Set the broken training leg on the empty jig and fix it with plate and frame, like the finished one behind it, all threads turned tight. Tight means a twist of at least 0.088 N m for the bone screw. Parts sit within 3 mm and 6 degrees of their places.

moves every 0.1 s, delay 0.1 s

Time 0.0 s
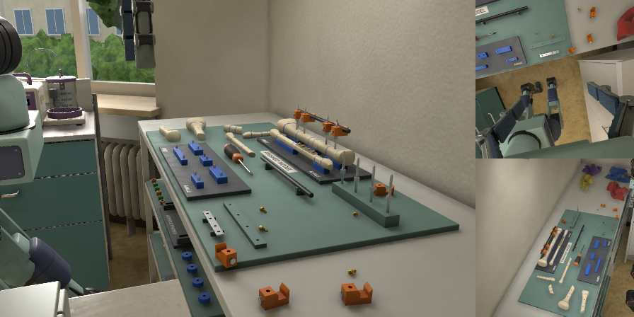C517 R465513411501600500534500406138e385417438

hold
B503503500
B509509500
B517517500
B524524500
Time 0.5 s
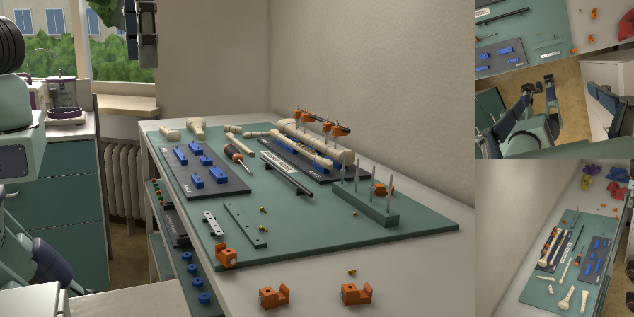C517 R466513414501600501534500406138e386417440

B527528500
B528529500
B525525499
B519518499
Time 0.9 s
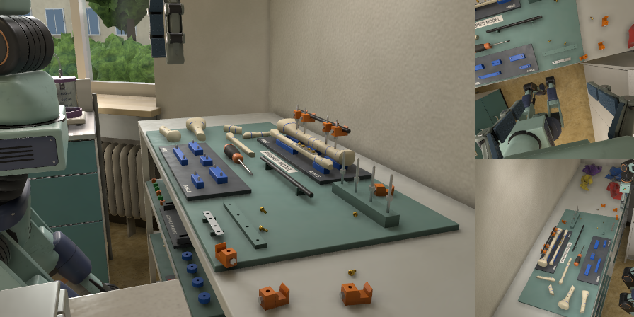C517 R474513430501600500534500406138e393417455

B511511500
hold
hold
hold
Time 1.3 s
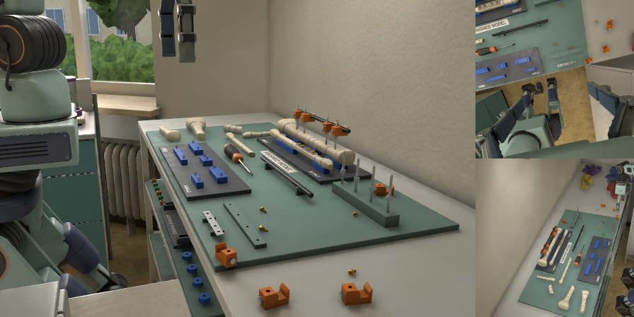C517 R476513435501600500534500406138e396417462

hold
hold
hold
B500502500
B500508500
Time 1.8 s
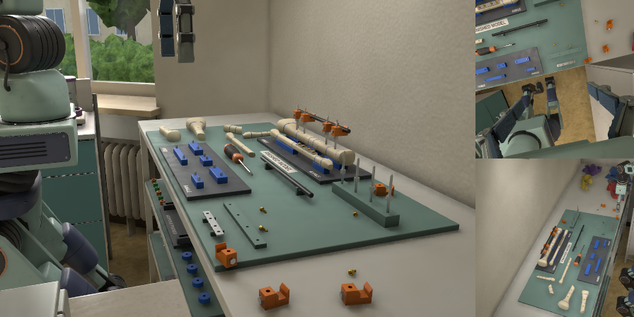C517 R476513434501600500534500406138e396417461

B499516500
B499521500
B499519500
B500513500
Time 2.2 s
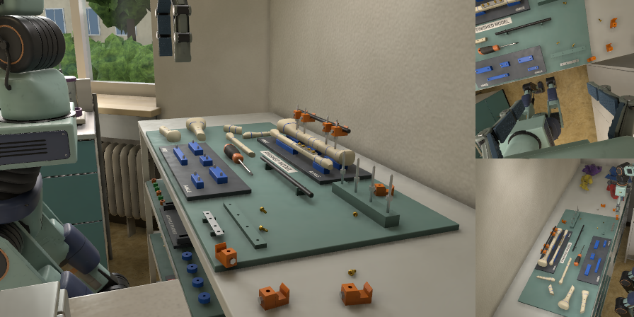C517 R474513440501600500534500406138e394417466

hold
hold
hold
hold
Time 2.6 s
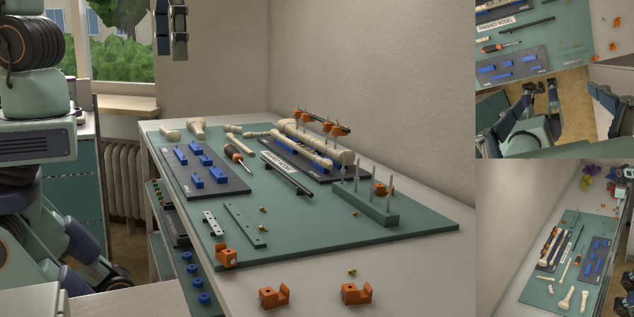C517 R472513443501600500534500406138e392417470

hold
hold
B500505500
B501512500
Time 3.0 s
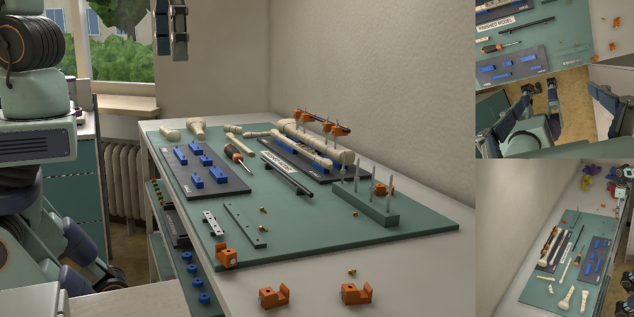C517 R473513442501600500534500406138e392417470

B502519500
B502520500
B502516500
hold
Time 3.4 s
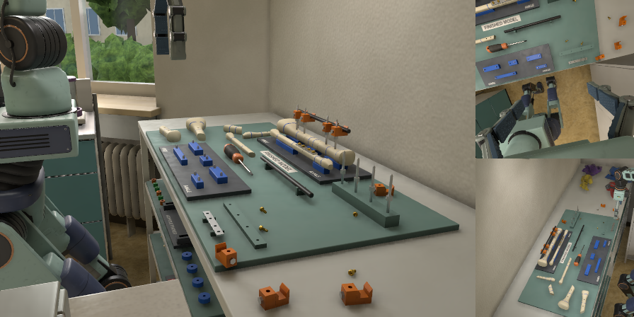C517 R471513450501600500534500406138e391417476

hold
hold
hold
hold
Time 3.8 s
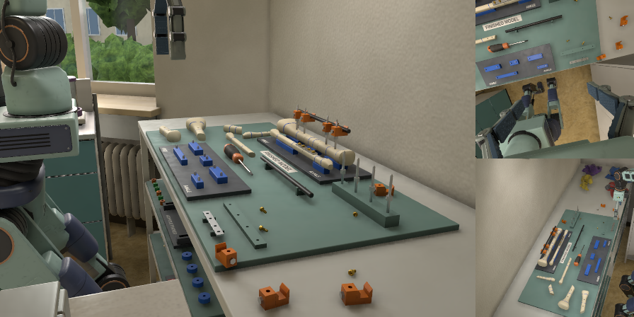C517 R470513451501600500534500406138e390417478

hold
hold
B500505500
B501513500
B501520500
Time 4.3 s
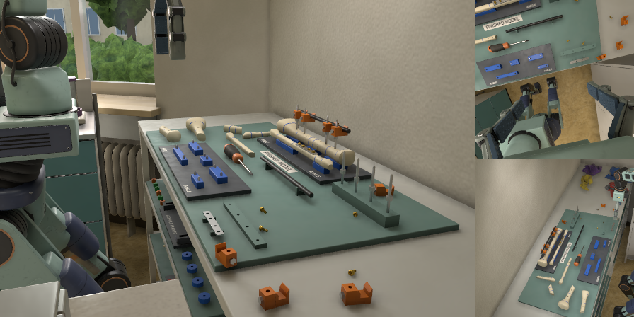C517 R470513452501600500534500406138e390417478

B501522500
B501518500
hold
hold
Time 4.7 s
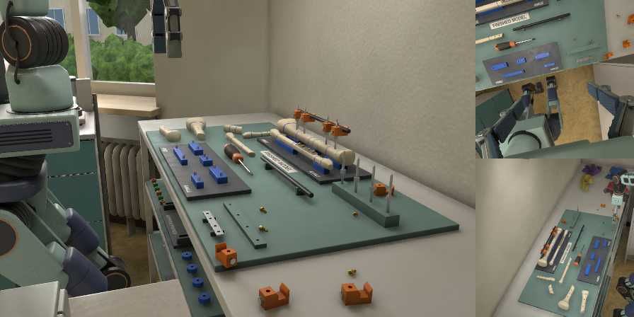C517 R468513460501600500534500406138e388417487

hold
hold
hold
hold
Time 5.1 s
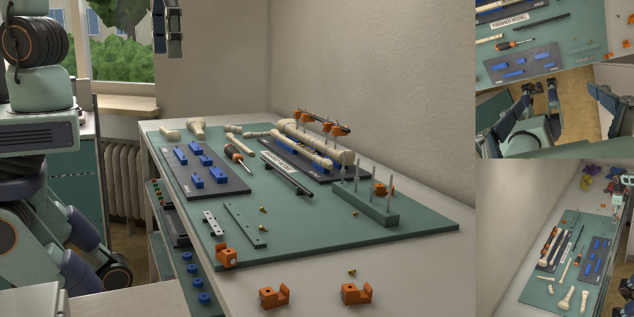C517 R468513460501600500534500406138e388417487

hold
B499504500
B499512500
B498519500
B497521500
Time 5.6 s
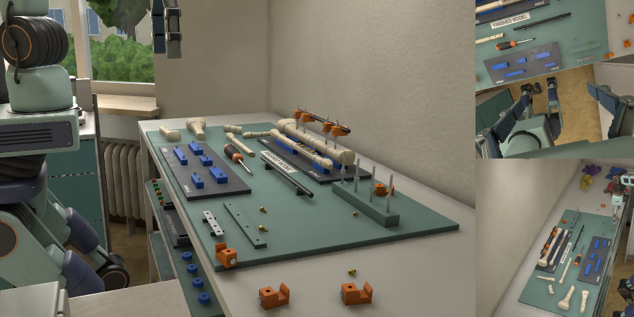C517 R467513461500600500534500406138e387417489

B497518500
B499510500
hold
hold
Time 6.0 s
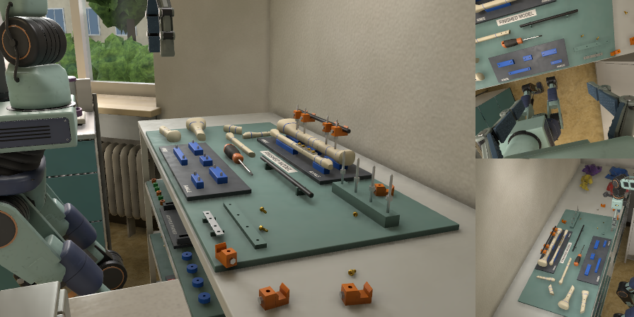C517 R463513469501600500534500406138e383417495

hold
hold
hold
hold
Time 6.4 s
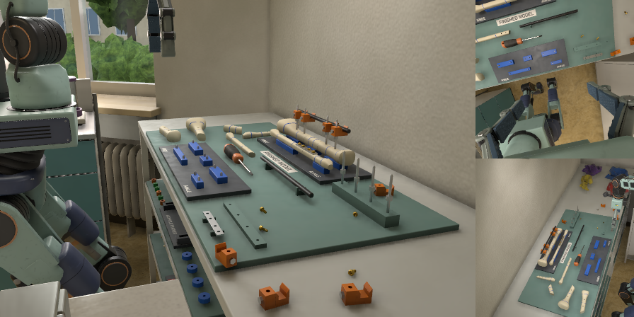C517 R464513468501600500534500406138e383417495

B500498500
B500493500
B500486500
B500479500
B500474500
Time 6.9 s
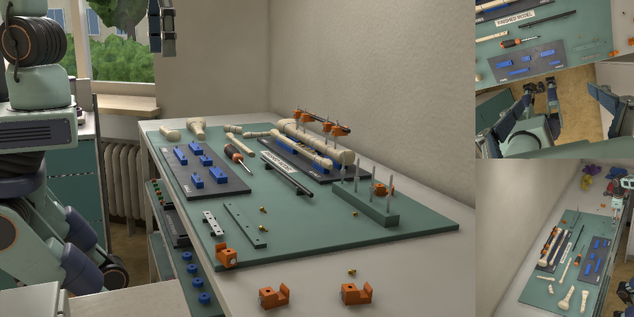C517 R465513465501600500534500406138e384417492

B500471500
B500468500
B500466500
B500466500
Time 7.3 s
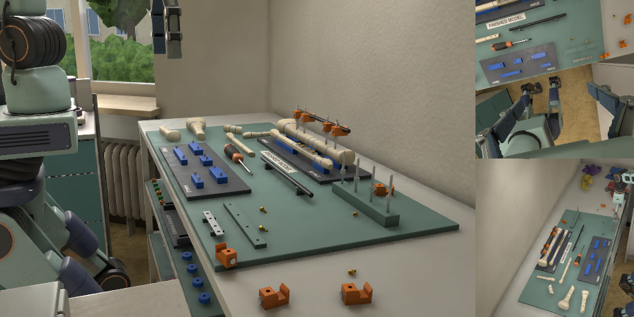C517 R469513454501600500534500406138e389417480

B500467500
B500471500
B500475500
B499480500
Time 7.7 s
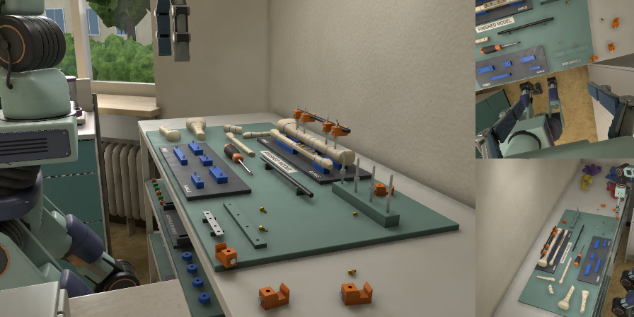C517 R474513440501600500534500406138e394417467

B499486500
B500492500
hold
hold
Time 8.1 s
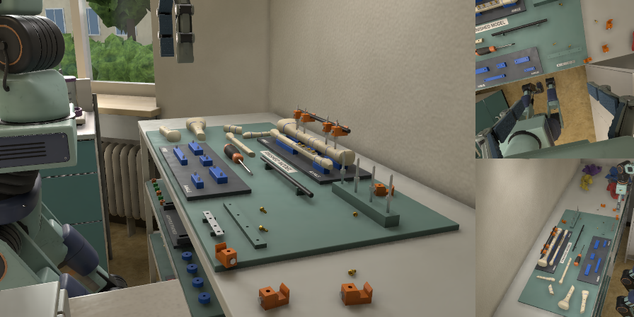C517 R476513433501600500534500406138e396417461

hold
hold
hold
B500498500
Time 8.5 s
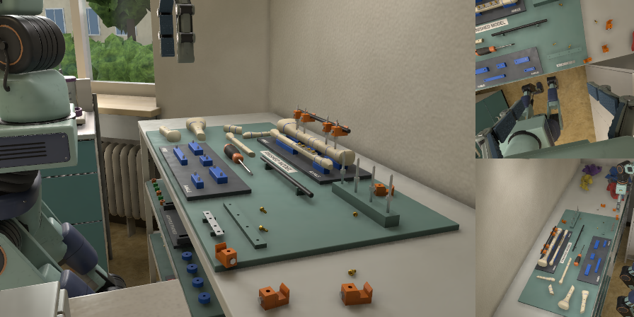C517 R476513434501600500534500406138e396417461

B500492500
B500484500
B499478500
B499477500
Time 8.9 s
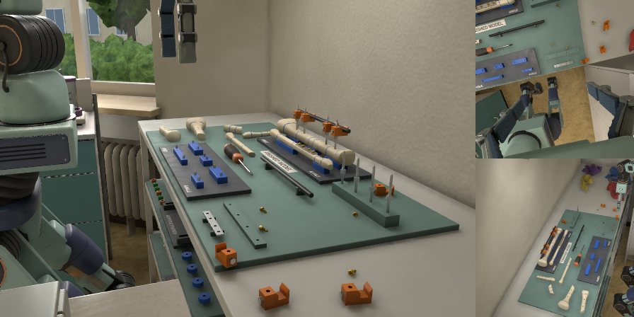C517 R477513429501600500534500406138e397417458

B499482500
B500491500
hold
hold
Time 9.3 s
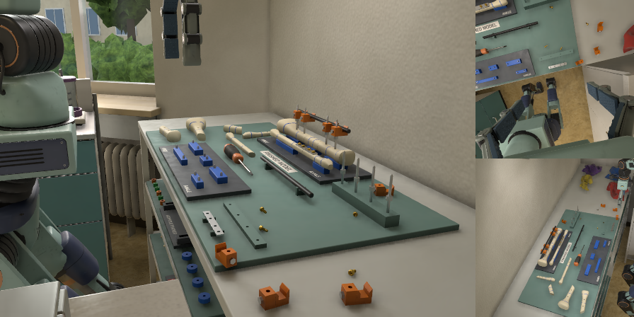C517 R479513423501600500534500406138e399417450

hold
hold
hold
hold
B500504500
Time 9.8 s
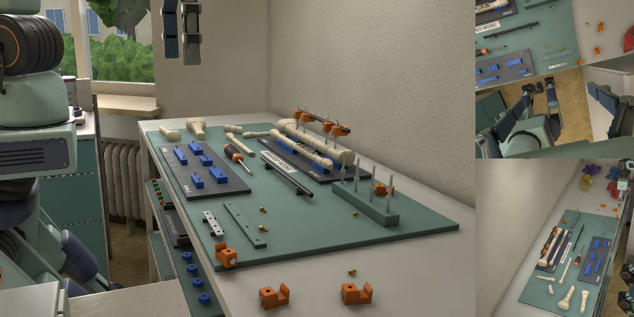C517 R479513424501600500534500406138e399417451

B500511500
B500519500
B501525500
B501528500
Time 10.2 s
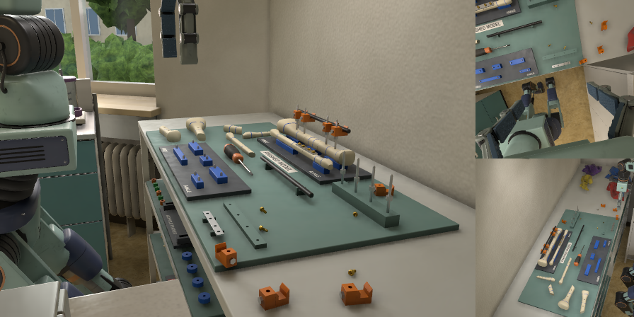C517 R477513429501600500534500406138e398417455

B501528500
B500524500
B500517500
B500509500
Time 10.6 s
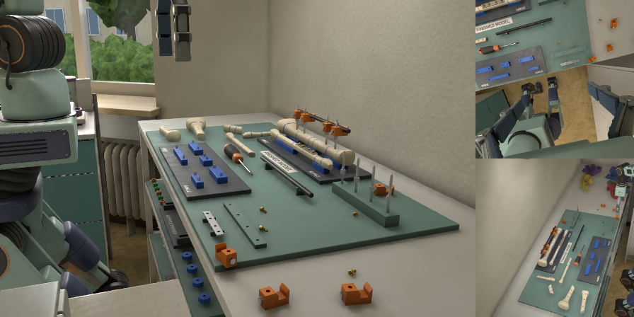C517 R474513440501600500534500406138e394417466

hold
hold
hold
hold
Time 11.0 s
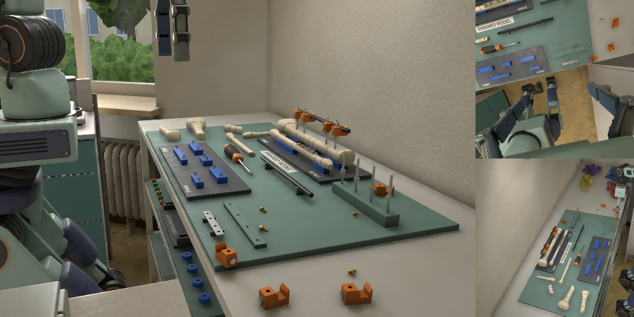C517 R473513441501600500534500406138e393417468

hold
hold
B500506500
B501514500
B501521500
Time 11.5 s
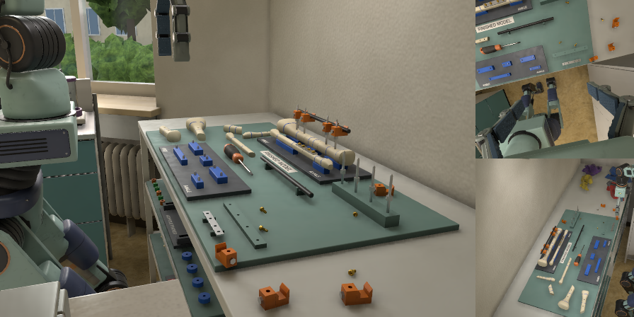C517 R473513441501600500534500406138e393417469

B501522500
B500517500
B500509500
hold
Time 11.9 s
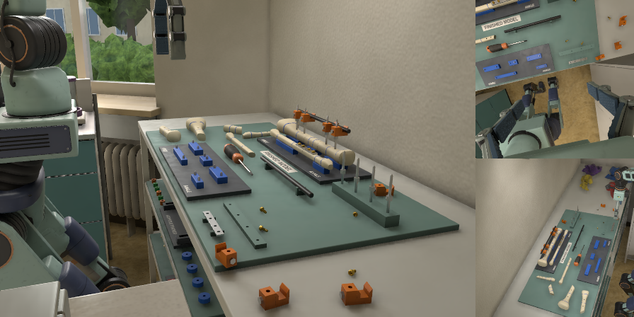C517 R470513450501600500534500406138e390417477

hold
hold
hold
hold
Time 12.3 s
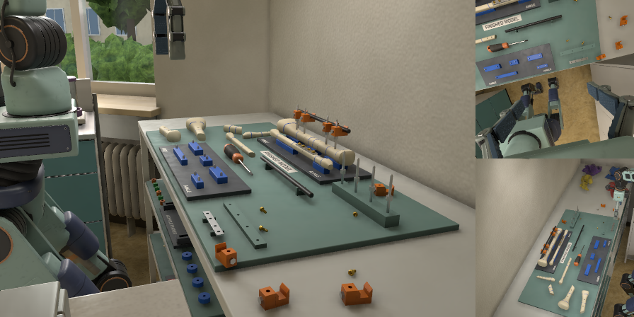C517 R470513450501600500534500406138e390417477

B500502500
B500507500
B501515500
B501521500
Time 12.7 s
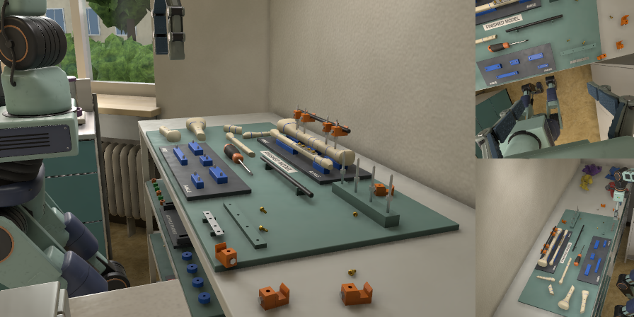C517 R470513452501600500534500406138e390417478

B501522500
B501516500
B500507500
hold
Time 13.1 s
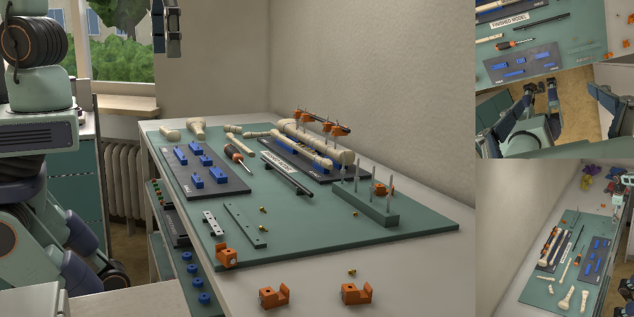C517 R467513460501600500534500406138e387417487

hold
hold
hold
hold
B499501500
